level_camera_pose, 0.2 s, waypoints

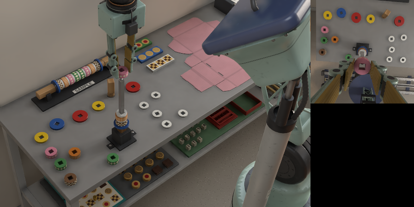R -59 1106 1253, 0 100 0, 79 0 61, 41. Base. Camera 1463, 3 71 70, 100 -4 0
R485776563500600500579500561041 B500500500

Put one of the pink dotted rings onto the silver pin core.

R485781563500600500579500561035
